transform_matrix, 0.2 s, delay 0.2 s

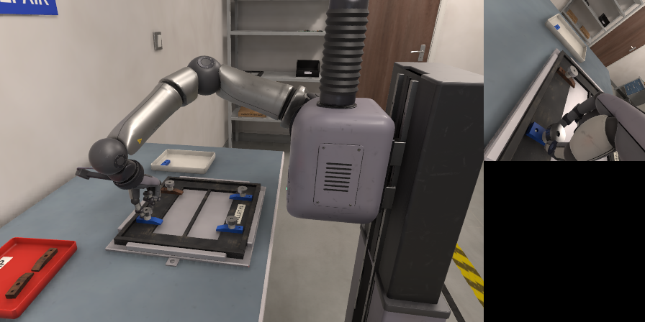R 457 -34 43, 0 1 -100, -25 -97 -1, 10, tips 12 23 104, 13 54 105, 6 37 53, -9 35 48. Base. Camera 124 589 458, 15 -91 -40, -99 -16 0
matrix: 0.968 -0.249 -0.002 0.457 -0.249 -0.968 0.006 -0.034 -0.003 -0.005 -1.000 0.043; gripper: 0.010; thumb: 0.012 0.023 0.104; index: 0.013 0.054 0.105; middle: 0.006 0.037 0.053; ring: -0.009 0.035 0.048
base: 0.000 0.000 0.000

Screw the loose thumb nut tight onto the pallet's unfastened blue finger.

matrix: 0.270 -0.963 0.003 0.457 -0.963 -0.270 0.005 -0.034 -0.004 -0.004 -1.000 0.043; gripper: 0.000; thumb: 0.015 0.040 0.099; index: 0.015 0.039 0.100; middle: 0.006 0.038 0.053; ring: -0.009 0.036 0.047
